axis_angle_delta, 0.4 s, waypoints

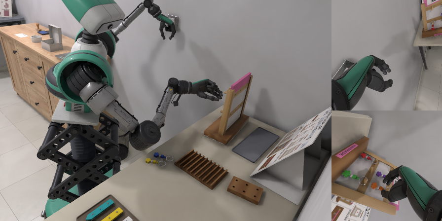R 622 -75 190, 74 -66 -15, 68 73 8, 20, tips 15 30 125, 23 64 126, 6 64 125, -10 40 66, -21 39 59. L 445 424 331, 6 -2 -100, -100 5 -6, 21, tips 15 -29 124, 24 -65 125, 7 -65 125, -10 -40 66, -22 -39 59. Base. Camera 192 -1067 738, 16 84 -52, 99 -14 6

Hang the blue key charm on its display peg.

right position: -3.8 -4.4 -4.1; rotation: 0.48 0.88 0.04 24.5; gripper: 1.9; thumb: 0.0 0.0 0.0; index: 0.0 0.0 0.0; middle: 0.0 -0.1 0.0; ring: 0.0 0.0 0.0; little: 0.0 0.0 0.0
left position: 0.0 0.0 0.0; gripper: 2.1; thumb: 0.0 0.0 0.0; index: 0.0 0.0 0.0; middle: 0.0 0.0 0.0; ring: 0.0 0.0 0.0; little: 0.0 0.0 0.0
base: 0.0 0.0 0.0
